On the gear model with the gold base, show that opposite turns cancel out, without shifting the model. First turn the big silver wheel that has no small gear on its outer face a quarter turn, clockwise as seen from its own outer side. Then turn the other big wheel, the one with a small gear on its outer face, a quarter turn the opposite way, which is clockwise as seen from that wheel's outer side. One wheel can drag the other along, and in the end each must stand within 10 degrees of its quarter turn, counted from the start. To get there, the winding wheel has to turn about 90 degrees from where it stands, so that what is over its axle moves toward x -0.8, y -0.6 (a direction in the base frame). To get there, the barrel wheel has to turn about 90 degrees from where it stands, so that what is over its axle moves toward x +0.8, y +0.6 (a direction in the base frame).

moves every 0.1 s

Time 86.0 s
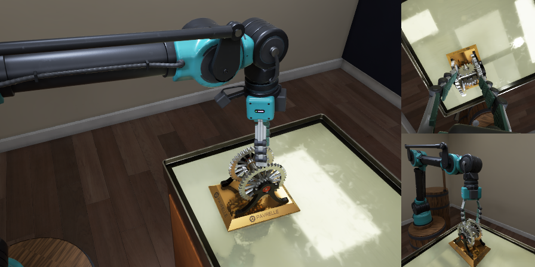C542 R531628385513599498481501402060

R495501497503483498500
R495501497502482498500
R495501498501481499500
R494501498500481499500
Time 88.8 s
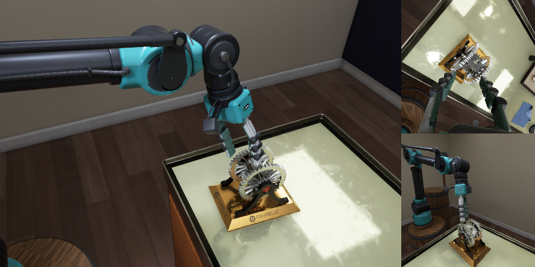C542 R520627381529596497574476437060

R498497499508525499500
R499498499510534499500
R500499500512541498500
R499499500514546498500
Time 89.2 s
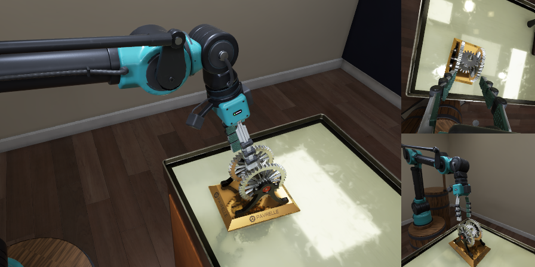C542 R519627381529596497530488405060

R499499500514547498500
R499498500513545499500
R499498500511536499500
R499499499508525499500
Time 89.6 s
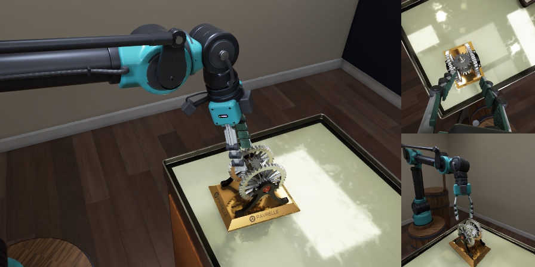C542 R519627381529596497471506405060

R499499499504513499500
hold
hold
R499500499502499500500
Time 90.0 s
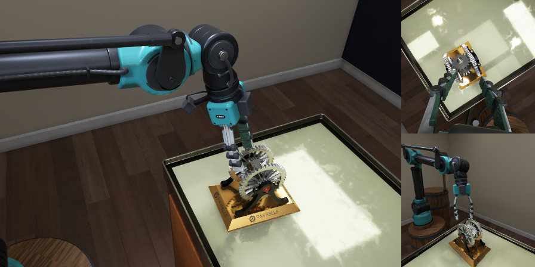C542 R519627381529596497464508407060

R500501498505498501500
R500502498509497502500
R500502498512497502500
R501502498513497502500
